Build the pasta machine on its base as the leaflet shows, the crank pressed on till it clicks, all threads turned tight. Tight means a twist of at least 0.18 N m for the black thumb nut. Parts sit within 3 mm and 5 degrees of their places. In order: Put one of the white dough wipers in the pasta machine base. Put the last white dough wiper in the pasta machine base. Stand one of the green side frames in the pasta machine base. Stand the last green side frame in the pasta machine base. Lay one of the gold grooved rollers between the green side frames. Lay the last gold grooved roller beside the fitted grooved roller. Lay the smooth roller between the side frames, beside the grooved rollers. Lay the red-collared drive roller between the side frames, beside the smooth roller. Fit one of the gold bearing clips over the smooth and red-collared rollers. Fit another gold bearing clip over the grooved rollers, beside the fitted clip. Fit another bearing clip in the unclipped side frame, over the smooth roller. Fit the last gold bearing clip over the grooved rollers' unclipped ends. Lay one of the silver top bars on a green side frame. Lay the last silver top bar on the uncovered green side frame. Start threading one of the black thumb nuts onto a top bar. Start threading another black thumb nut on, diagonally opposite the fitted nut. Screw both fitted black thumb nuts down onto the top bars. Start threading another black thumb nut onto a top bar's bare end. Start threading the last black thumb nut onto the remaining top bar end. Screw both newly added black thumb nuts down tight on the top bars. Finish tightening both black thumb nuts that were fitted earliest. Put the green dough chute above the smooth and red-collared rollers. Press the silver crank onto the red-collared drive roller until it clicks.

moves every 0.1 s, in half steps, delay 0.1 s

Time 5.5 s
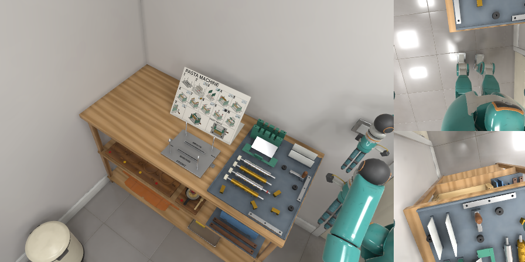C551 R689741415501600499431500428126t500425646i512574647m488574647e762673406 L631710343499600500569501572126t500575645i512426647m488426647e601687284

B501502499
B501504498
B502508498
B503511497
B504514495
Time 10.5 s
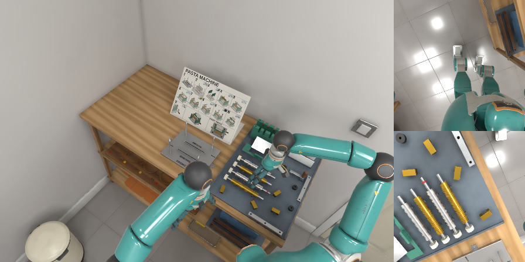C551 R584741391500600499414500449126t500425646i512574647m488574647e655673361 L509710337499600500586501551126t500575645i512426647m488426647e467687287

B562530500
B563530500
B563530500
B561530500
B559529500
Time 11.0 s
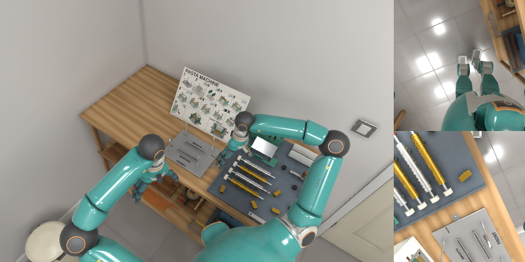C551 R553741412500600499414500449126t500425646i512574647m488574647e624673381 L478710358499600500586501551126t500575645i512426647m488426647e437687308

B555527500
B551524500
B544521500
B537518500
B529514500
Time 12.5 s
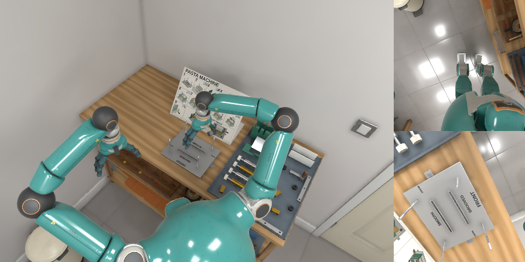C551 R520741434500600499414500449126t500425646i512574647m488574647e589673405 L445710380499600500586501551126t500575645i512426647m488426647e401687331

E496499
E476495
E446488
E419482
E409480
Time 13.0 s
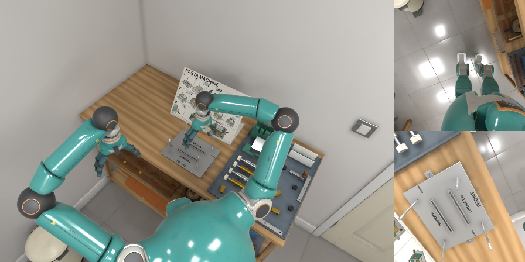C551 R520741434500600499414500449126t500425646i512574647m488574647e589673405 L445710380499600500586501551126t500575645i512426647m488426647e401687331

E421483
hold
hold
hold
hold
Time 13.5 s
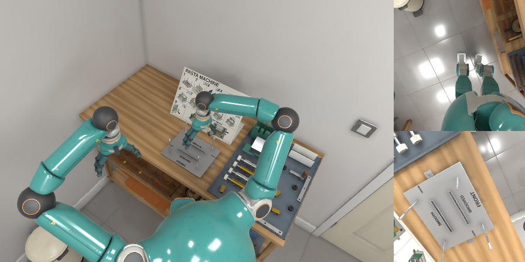C551 R520741434500600499414500449126t500425646i512574647m488574647e589673405 L445710380499600500586501551126t500575645i512426647m488426647e401687331

hold
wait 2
Rt500506500i500494500m500494500 L478500484e489498472
R500500500500502500500t500512500i500488500m500488500e504506506 L451500467e477502444
Rt500511500i500489500m500489500e506510510 L431500449e472502421
R498500500500500500500t500509499i500490499m500490499 L421502444e474504407
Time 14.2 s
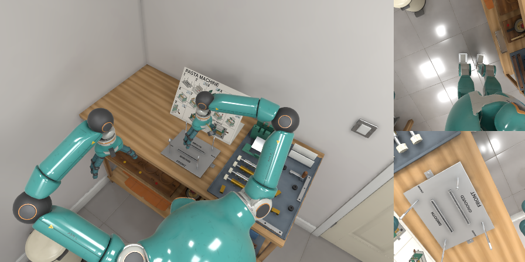C551 R521741433500600499414500449114t500434646i512565647m488565647e589674406 L439710375499600500586501551126t500575645i512426647m488426647e397688321

R500500500500498500500t500507500i500489500m500489500 L417498442e482500398
Rt500506500i500489500m500489500e502504504 L415498442e490500402
Rt500506500i500488500m500488500 L415498440e496502404
Rt500507500i500489500m500489500 L417502442e504500410
Rt500507500i500489500m500489500 L429500450e510496424
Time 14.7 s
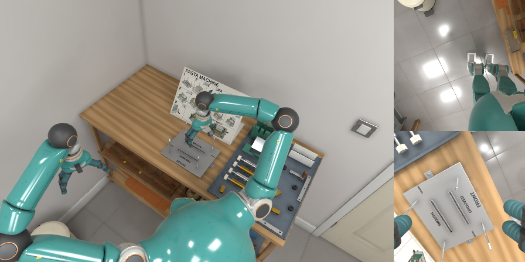C551 R521741434500600499414500449086t500445646i512548647m488548647e590675407 L416710359500600500586500551126t500575645i512426647m488426647e395688295

R500500500t500508500i500488500m500488500 L443500459e509500446
Rt500509500i500488500m500488500 L467500477e505500470
Rt500509500i500488500m500488500
Rt500509500i500488500m500488500
Rt500510500i500488500m500488500 L500500502
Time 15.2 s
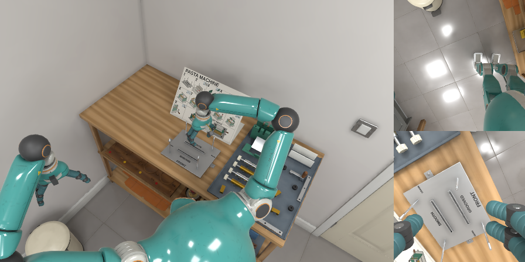C551 R520741433500600499414500449060t500456646i512533647m488533647e590675407 L406710352500600500586500551126t500575645i512426647m488426647e396688287

Rt500512500i500487500m500487500
Rt500512500i500494500m500494500
Rt500513500i500494500m500494500
Rt500513500
Rt500506498i500494498m500494498
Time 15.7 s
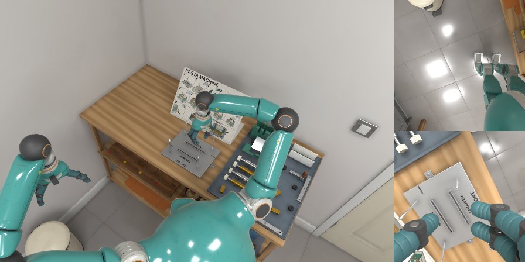C551 R520741433500600499414500449029t500473646i512519647m488519647e590675407 L406710352499600500586501551126t500575645i512426647m488426647e396687288

Rt500519492i500484494m500484494
Rt500506498i500496499m500496499
R506502502502498498500t500513496i500492497m500492497
R520504510504496494500t500495503i500506502m500506502
R538508517506492490500t500494504i500508503m500508503
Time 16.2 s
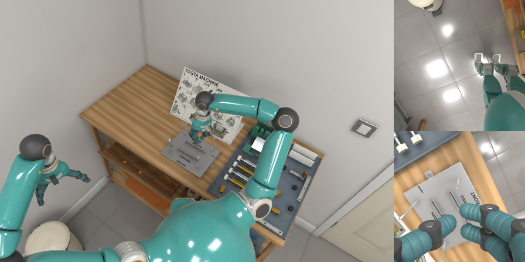C551 R521741434501600500415501448000t500491641i512507644m488507644e590675407 L406710352499600499586501551126t500575645i512426647m488426647e396687288

R561512525510488482500t500492504e518498490
R581514530511484476500e522494484
R597514532511482470500e528496481
R611516534509478466500e534500481
R623516531507476460500e536504481
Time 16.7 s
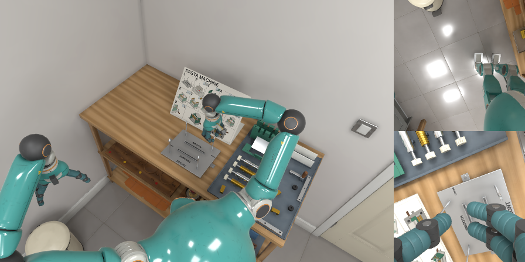C551 R542744441521597510425523438016t500483646i512516647m488516647e597675403 L406710352499600500586501551126t500575645i512426647m488426647e396687288

R631512527505474458500e540504479
R632510519499472456500e542506479
R630510511495470454500e540510479
R622512505491472454500e538514483
R610510500487472456500e536516487
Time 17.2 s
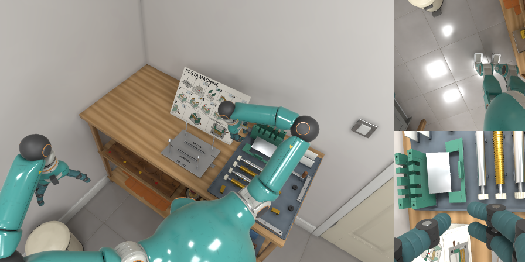C551 R577748447552583519457545422016t500483646i512516647m488516647e609678398 L406710352499600499586501551126t500575645i512426647m488426647e396688288

R596508496483474460500e534514487
R586510492481476462500e528516489
R572510490481478466500e526518493
R554508491483480472500e524516493
R542506491488484478500e520514496
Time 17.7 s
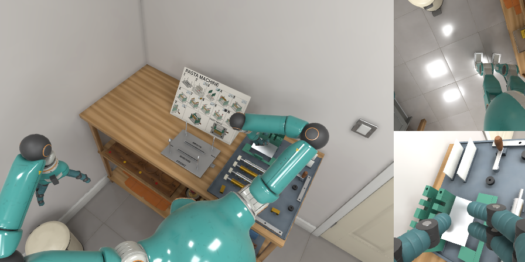C551 R601750446572566522491540409016t500483646i512516647m488516647e617682395 L406710352499600500586501551126t500575645i512426647m488426647e396687287

R530508493490488482500e514512500
R518504496492492488500e508508500
R508504498e504504500
R502500500498498498500e502500500
hold
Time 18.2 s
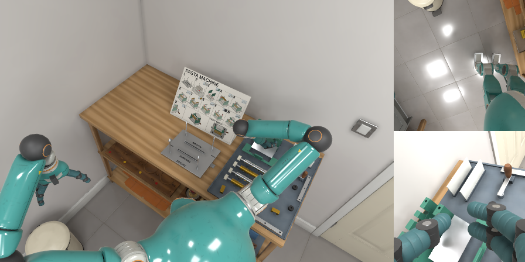C551 R606751444577559524503533406016t500483646i512516647m488516647e619684395 L406710352499600499586501551126t500575645i512426647m488426647e396688288

hold
hold
hold
R504500502500502502500
R510498504498506504500
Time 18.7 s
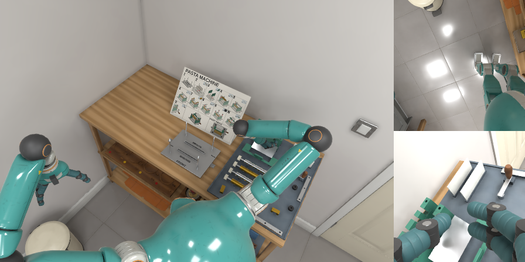C551 R607751444577559524504533406016t500483646i512516647m488516647e619684395 L406710352499600499586501551126t500575645i512426647m488426647e396687288

R518496508496510506500e508504494
R526496511492512508500e514508494
R534496515490516512500e516510490
R542496517490520516500e516510488
R548498515488522520500e518512486
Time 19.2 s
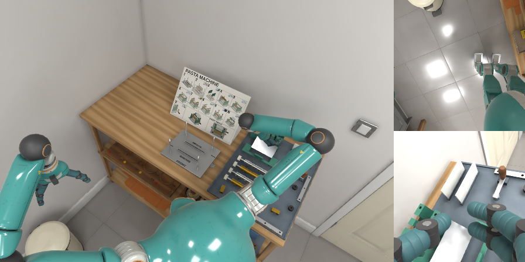C551 R612750447575565513492528404016t500483646i512516647m488516647e622685393 L406710352499600500586501551126t500575645i512426647m488426647e396687287

R556496515489522524500e522512482
R564500515489522530500e524516483
R568502515491520532500e524518483
R572506512493520534500e524522485
R574510510495518536500e524524487
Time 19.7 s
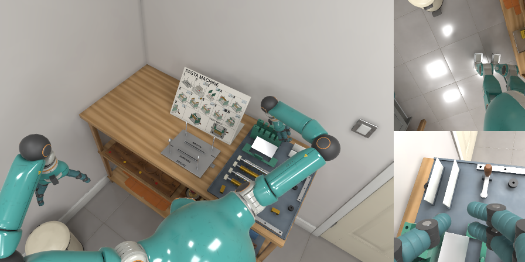C551 R627750450556582492467513406016t500483646i512516647m488516647e627689389 L406710352499600500586501551126t500575645i512426647m488426647e396687287

R576510508499516536500e524526487
R576512504501516536500e522526488
R574518500505514534500e520528492
R572518498507512530500e518526490
R568520497509510528500e516526494
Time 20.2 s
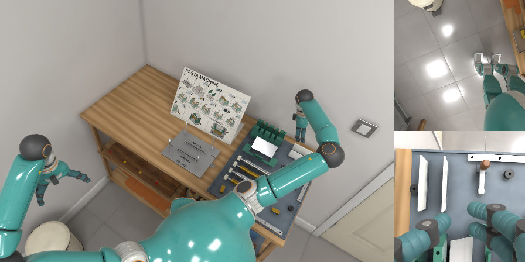C551 R648755452521597485451497413016t500483646i512516647m488516647e634698386 L406710352499600499586501551126t500575645i512426647m488426647e396687287

R562518497511508524500e514524496
R554518495510506520500e512522498
R546516495508506516500e508520498
R538514495508504512500e508516500
R530510495506504508500e506512498
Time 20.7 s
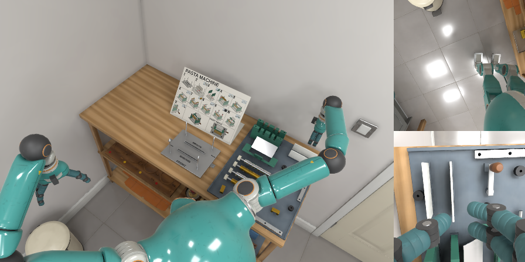C551 R662759451501600491446493416016t500483646i512516647m488516647e637703385 L406710352499600500586501551126t500575645i512426647m488426647e396687288

R520506496504502504500
R510504498502500502500
hold
hold
R500528500
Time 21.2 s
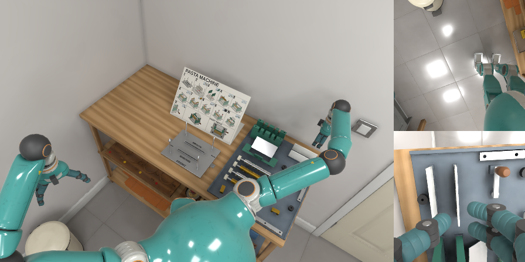C551 R666761450497600495445494417016t500483646i512516647m488516647e637705385 L406710352499600499586501551126t500575645i512426647m488426647e396687287

R500558500500502500500
R500580500
R500590502
R500584500
R500568500e502516510
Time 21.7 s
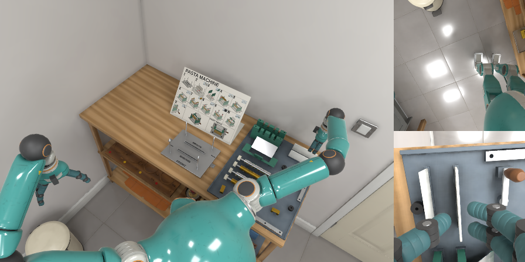C551 R666779450496600495445494417016t500483646i512516647m488516647e638707387 L406710352499600499586501551126t500575645i512426647m488426647e396687287

R500538500
hold
R500500498
hold
R500502500
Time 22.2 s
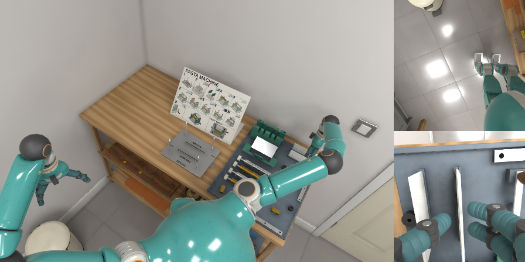C551 R666786450497600495444494417016t500483646i512516647m488516647e638708387 L406710352499600500586501551126t500575645i512426647m488426647e396687287

R500516496
R500532492
R500540494
R500540496
R500534498
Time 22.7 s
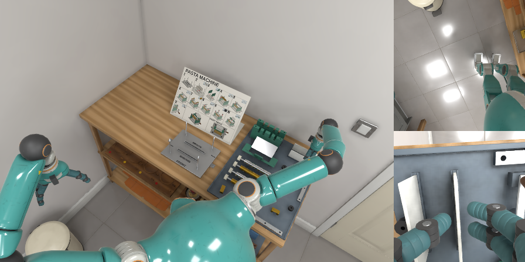C551 R666792449496600495444494417016t500483646i512516647m488516647e638709388 L406710352499600500586501551126t500575645i512426647m488426647e396687288

R500526500
hold
R500504500
hold
hold
Rt500505500i500495500m500495500
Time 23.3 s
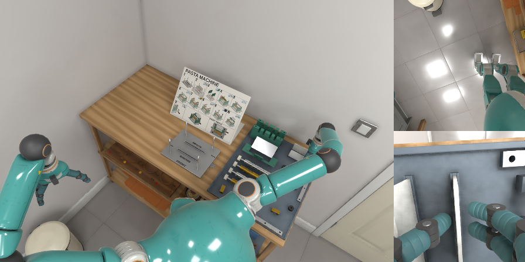C551 R666797449497600495444494417016t500483646i512516647m488516647e638710390 L406710352499600500586501551126t500575645i512426647m488426647e396687288

Ri500494500m500494500
Rt500505500i500494500m500494500
Rt500505500i500494500m500494500
Rt500505500i500494500m500494500
Rt500505500i500494500m500494500
